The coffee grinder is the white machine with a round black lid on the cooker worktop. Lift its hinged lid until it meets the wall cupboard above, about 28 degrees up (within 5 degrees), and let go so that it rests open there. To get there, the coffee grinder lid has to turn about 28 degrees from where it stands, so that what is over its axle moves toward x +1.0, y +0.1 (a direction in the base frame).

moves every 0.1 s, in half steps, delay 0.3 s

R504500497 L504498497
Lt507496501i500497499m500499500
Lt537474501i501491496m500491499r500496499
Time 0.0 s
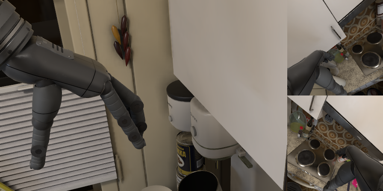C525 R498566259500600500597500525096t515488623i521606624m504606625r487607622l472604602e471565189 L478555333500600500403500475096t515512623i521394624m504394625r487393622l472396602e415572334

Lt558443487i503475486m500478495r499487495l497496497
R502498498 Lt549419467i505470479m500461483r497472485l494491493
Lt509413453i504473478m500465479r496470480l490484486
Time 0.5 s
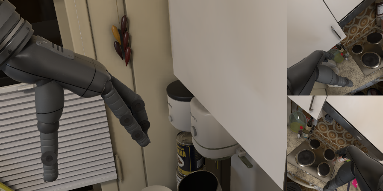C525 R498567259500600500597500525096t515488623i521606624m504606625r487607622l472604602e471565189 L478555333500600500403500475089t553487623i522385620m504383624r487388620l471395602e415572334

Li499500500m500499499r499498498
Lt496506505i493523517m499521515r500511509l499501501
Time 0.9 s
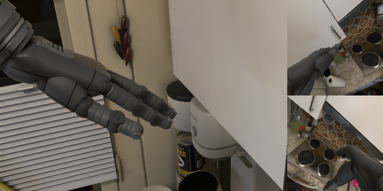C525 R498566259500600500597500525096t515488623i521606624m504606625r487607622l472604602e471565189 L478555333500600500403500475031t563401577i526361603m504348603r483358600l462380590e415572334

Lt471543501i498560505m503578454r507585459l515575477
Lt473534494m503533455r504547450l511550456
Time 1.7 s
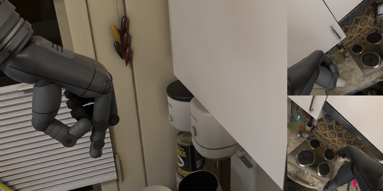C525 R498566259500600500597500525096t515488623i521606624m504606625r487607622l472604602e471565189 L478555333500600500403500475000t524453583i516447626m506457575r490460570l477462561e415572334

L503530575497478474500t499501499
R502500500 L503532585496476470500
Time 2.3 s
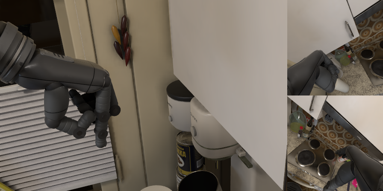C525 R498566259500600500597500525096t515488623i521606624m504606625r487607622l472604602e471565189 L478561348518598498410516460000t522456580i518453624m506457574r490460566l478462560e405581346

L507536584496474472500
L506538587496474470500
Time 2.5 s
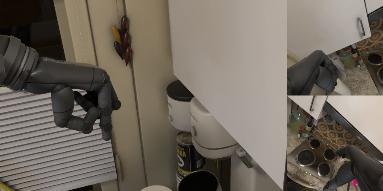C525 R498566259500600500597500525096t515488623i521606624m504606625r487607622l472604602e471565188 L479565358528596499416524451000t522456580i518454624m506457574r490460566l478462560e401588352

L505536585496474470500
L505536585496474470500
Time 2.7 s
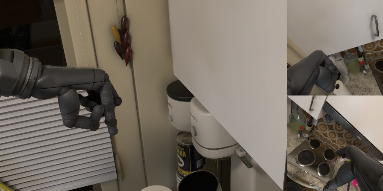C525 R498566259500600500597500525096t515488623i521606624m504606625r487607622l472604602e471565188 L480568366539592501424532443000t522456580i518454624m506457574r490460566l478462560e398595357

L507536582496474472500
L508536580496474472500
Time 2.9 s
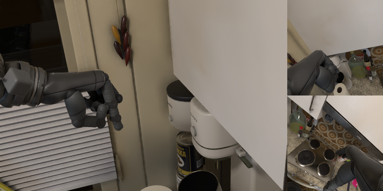C525 R498566259500600500597500525096t515488623i521606624m504606625r487607622l472604602e471565188 L480572376548588503434539436000t522456580i518454624m506457574r490460566l478462560e396603361

L509538582496474470500
L507538584498474470500
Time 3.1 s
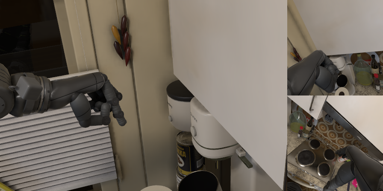C525 R498566259500600500597500525096t515488623i521606624m504606625r487607622l472604602e471565188 L481576385557582507445545429000t522456580i518454624m506457574r490460566l478462560e395612365

L507538584496474470500
L507538582496474470500
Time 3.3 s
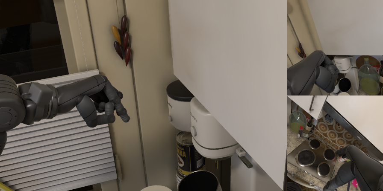C525 R498566259500600500597500525096t515488623i521606624m504606625r487607622l472604602e471565188 L482579394564576511456548424000t522456580i518454624m506457574r490460566l478462560e395620368

L509538582496472472500
L509538582496472472500
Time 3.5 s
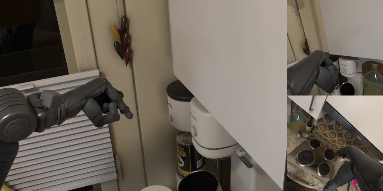C525 R498566259500600500597500525096t515488623i521606624m504606625r487607622l472604602e471565188 L482583403571568517469552420000t522456580i518454624m506457574r490460566l478462560e396628370

L509536582496474470500
L509538582496474470500
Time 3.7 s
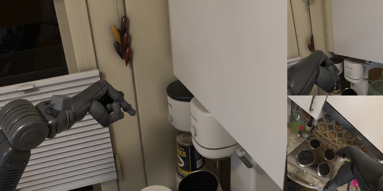C525 R498566259500600500597500525096t515488623i521606624m504606625r487607622l472604602e471565188 L483587413577560522483553417000t522456580i518454624m506457574r490460566l478462560e398636372

L509536582496474470500e502522500
L509538584496474470500
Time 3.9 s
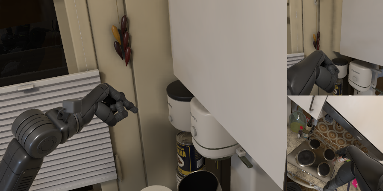C525 R498566259500600500597500525096t515488623i521606624m504606625r487607622l472604602e471565188 L484591422580553529497553415000t522456580i518454624m506457574r490460566l478462560e399642372

L509536582498474470500
L509534574498474472500
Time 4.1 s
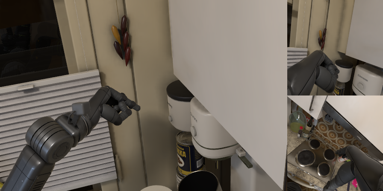C525 R498566259500600500597500525096t515488623i521606624m504606625r487607622l472604602e471565188 L484594431582544536510551414000t522456580i518454624m506457574r490460566l478462560e400646372

L509530565497478476500
L507524556496482478500
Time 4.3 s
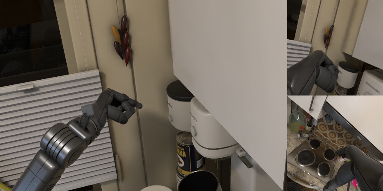C525 R498566259500600500597500525096t515488623i521606624m504606625r487607622l472604602e471565188 L485598441583536543523547415000t522456580i518454624m506457574r490460566l478462560e400647372

L504514540498486482500
L503508524500490490500
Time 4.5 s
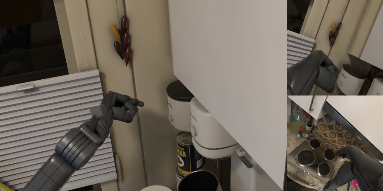C525 R498567259500600500597500525096t515488623i521606624m504606625r487607622l472604602e471565188 L486602449582528550536544417000t522456580i518454624m506457574r490460566l478462560e400646372

hold
hold
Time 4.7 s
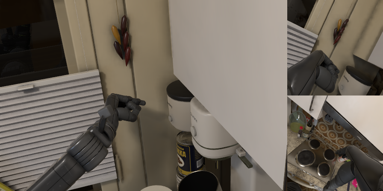C525 R498567259500600500597500525096t515488623i521606624m504606625r487607622l472604602e471565188 L487605456580523555544540420000t522456580i518454624m506457574r490460566l478462560e400641372

hold
hold
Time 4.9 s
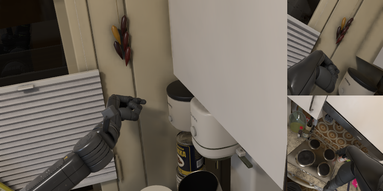C525 R498567259500600500597500525096t515488623i521606624m504606625r487607622l472604602e471565188 L487606459579519558549538421000t522456580i518454624m506457574r490460566l478462560e400636372

hold
L503496495
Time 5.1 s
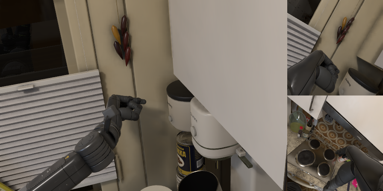C525 R498566259500600500597500525096t515488623i521606624m504606625r487607622l472604602e471565188 L487606459579519559549537422000t522456580i518454624m506457574r490460566l478462560e400636372

hold
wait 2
L527498511
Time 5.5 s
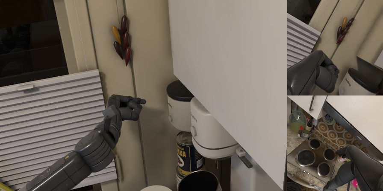C525 R498566259500600500597500525096t515488623i521606624m504606625r487607622l472604602e471565188 L487606459579519559549537422000t522456580i518454624m506457574r490460566l478462560e400636372

L550498524
L565496528500500500500
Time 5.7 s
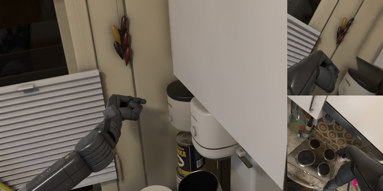C525 R498567259500600500597500525096t515488623i521606624m504606625r487607622l472604602e471565188 L487606459579519559549537422000t522456580i518454624m506457574r490460566l478462560e400636372

L565498528
L555498519
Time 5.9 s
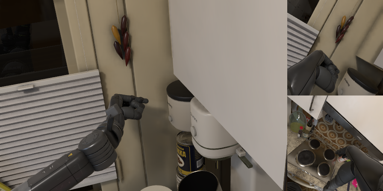C525 R498566259500600500597500525096t515488623i521606624m504606625r487607622l472604602e471565188 L490606461579519559549538422000t522456580i518454624m506457574r490460566l478462560e401631372

L541498512
L521498504
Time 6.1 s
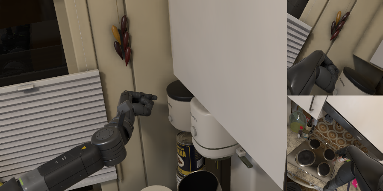C525 R498566259500600500597500525096t515488623i521606624m504606625r487607622l472604602e471565188 L496606464579519559549537422000t522456580i518454624m506457574r490460566l478462560e407621371

hold
hold
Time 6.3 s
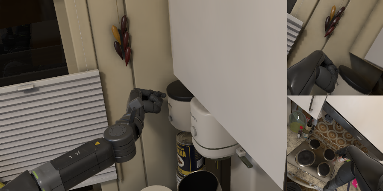C525 R498567259500600500597500525096t515488623i521606624m504606625r487607622l472604602e471565188 L502606466579519559549537421000t522456580i518454624m506457574r490460566l478462560e415616370

Li499498501
L510498498
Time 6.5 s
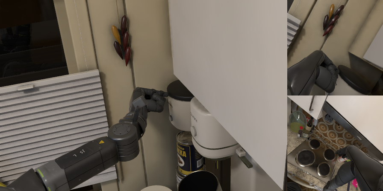C525 R498566259500600500597500525096t515488623i521606624m504606625r487607622l472604602e472565188 L502606467578519559550537422000t522456580i518454624m506457574r490460566l478462560e418615369

L510494500i499497501
L512486500
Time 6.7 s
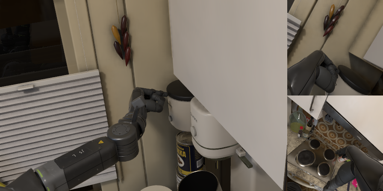C525 R497566259500600500597500525096t515488623i521606624m504606625r487607622l472604602e471565188 L502606467579519559550537422000t522456580i518454624m506457574r490460566l478462560e419615369

L514480499
L514474499
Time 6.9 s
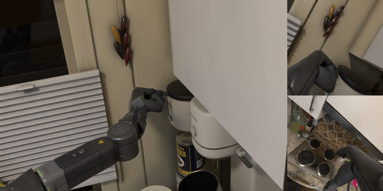C525 R497566259500600500597500525096t515488623i521606624m504606625r487607622l472604602e471565188 L502605467579519559550537422000t522456580i517453624m506457574r490460566l478462560e419615369

L515470501
L516470501
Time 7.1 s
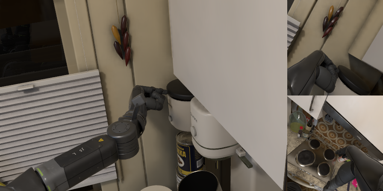C525 R498566259500600500597500525096t515488623i521606624m504606625r487607622l472604602e472565188 L502604467579519559550537422000t522456580i517451625m506457574r490460566l478462560e419614369

L518470500i500501500
L516472501
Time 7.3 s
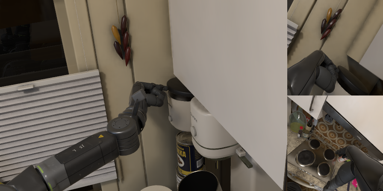C525 R498566259500600500597500525096t515488623i521606624m504606625r487607622l472604602e472565188 L503601467579519559550537422000t522456580i517451625m506457574r490460566l478462560e420613368

L518472500
L519474502i500502499
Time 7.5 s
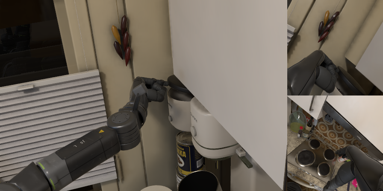C525 R498566259500600500597500525096t515488623i521606624m504606625r487607622l472604602e472565188 L504597467579519559550537422000t522456580i517450625m506457574r490460566l478462560e422611368

L518478500
L516484499i500502499
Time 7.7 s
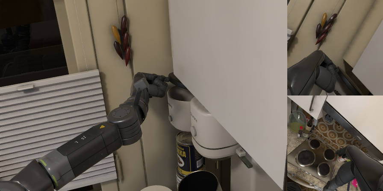C525 R498566259500600500597500525096t515488623i521606624m504606625r487607622l472604602e472565188 L505594468579519559550537422000t522456580i517450625m506457574r490460566l478462560e425609367

Li500503499
L510498498
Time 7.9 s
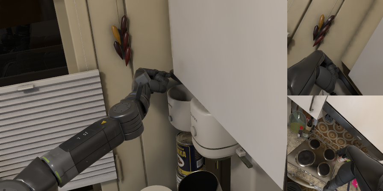C525 R498566259500600500597500525096t515488623i521606624m504606625r487607622l472604602e471565188 L506592468579519559550537422000t522456580i517451625m506457574r490460566l478462560e427608366

Li501504499
hold
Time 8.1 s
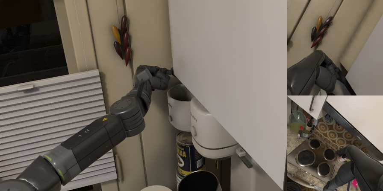C525 R498566259500600500597500525096t515488623i521606624m504606625r487607622l472604602e471565188 L507590469579519559550537422000t522456580i517450625m506457574r490460566l478462560e429607365

L505500497i500503499
L494496493i500504499
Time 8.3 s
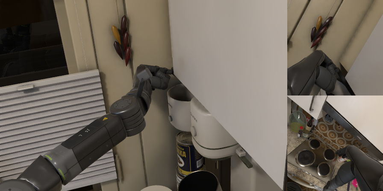C525 R498566259500600500597500525096t515488623i521606624m504606625r487607622l472604602e471565188 L507590469579519559550537422000t522456580i517450625m506457574r490460566l478462560e430607365

L481490488
L457488472i501504499
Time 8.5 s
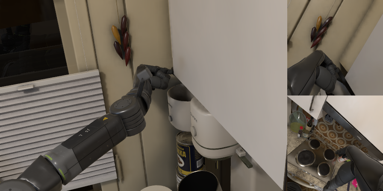C525 R498566259500600500597500525096t515488623i521606624m504606625r487607622l472604602e471565188 L507590469579519559550537422000t522456580i517451625m506457574r490460566l478462560e430607365

L438490458i500499500
L426494446
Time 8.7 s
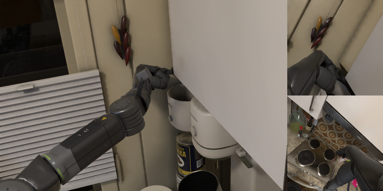C525 R498567259500600500597500525096t515488623i521606624m504606625r487607622l472604602e471565188 L506590468579519559549537421000t522456580i517453624m506457574r490460566l478462560e429607365

L425498442i499497501
L438500447i500499500
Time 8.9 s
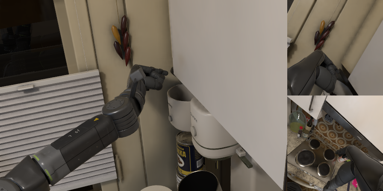C525 R499567259500600500597500525096t515488623i521606624m504606625r487607622l472604602e471565188 L501589465579519559550537422000t522456580i518455624m506457574r490460566l478462560e422607366

L457500460e449558508
L481500477i500500501e476532505
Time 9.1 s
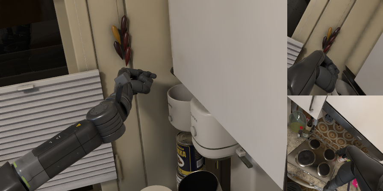C525 R498566259500600500597500525096t515488623i521606624m504606625r487607622l472604602e471565188 L493588459578519559550537422000t522456580i518454624m506457574r490460566l478462560e410610367

L498498490i500501500
Li500501500
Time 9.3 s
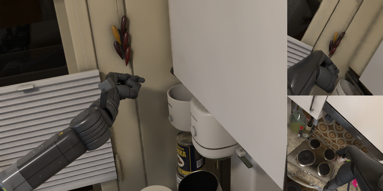C525 R497566259500600500597500525096t515488623i521606624m504606625r487607622l472604602e471565188 L487588454579519559550537422000t522456580i518453624m506457574r490460566l478462560e401618369

Li500499500
Li500498501
